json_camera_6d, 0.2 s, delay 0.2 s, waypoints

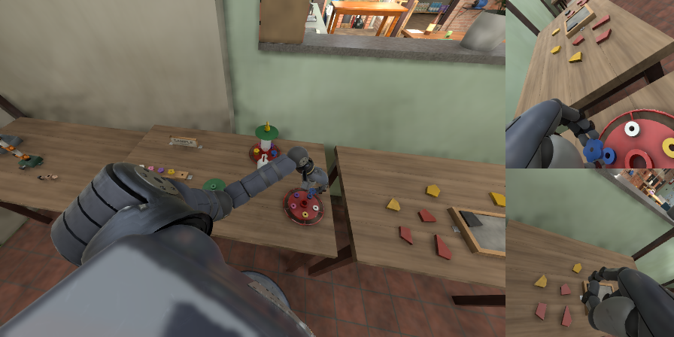R 534 74 278, 0 62 79, 66 -59 46, 0, tips 33 78 94, 29 110 122, 5 40 64, -10 38 58, -22 37 54. L 257 94 720, 0 62 79, -100 -3 2, 23, tips 15 -27 124, 24 -65 125, 6 -65 124, -10 -43 56, -22 -42 51. Base. Head 41 52. Camera 1505, 0 -62 -79
{"right": {"position": [0.534, 0.074, 0.278], "rotation": [-0.753, -0.518, 0.406, 0.658, -0.592, 0.464], "gripper": 0.000, "thumb": [0.033, 0.078, 0.094], "index": [0.029, 0.110, 0.122], "middle": [0.005, 0.040, 0.064], "ring": [-0.010, 0.038, 0.058], "little": [-0.022, 0.037, 0.054]}, "left": {"position": [0.257, 0.094, 0.720], "rotation": [-0.033, 0.787, -0.616, -0.999, -0.029, 0.018], "gripper": 0.023, "thumb": [0.015, -0.027, 0.124], "index": [0.024, -0.065, 0.125], "middle": [0.006, -0.065, 0.124], "ring": [-0.010, -0.043, 0.056], "little": [-0.022, -0.042, 0.051]}, "base": [0.000, 0.000, 0.000], "head": [0.719, 0.906]}

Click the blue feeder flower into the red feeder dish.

{"right": {"position": [0.534, 0.075, 0.278], "rotation": [-0.753, -0.518, 0.407, 0.659, -0.592, 0.465], "gripper": 0.000, "thumb": [0.033, 0.079, 0.095], "index": [0.029, 0.110, 0.121], "middle": [0.005, 0.040, 0.064], "ring": [-0.010, 0.038, 0.058], "little": [-0.022, 0.037, 0.055]}, "left": {"position": [0.259, 0.105, 0.736], "rotation": [-0.031, 0.787, -0.616, -1.000, -0.025, 0.018], "gripper": 0.008, "thumb": [0.016, -0.043, 0.120], "index": [0.023, -0.059, 0.124], "middle": [0.006, -0.054, 0.120], "ring": [-0.010, -0.042, 0.057], "little": [-0.021, -0.041, 0.052]}, "base": [0.000, 0.000, 0.001], "head": [0.717, 0.906]}
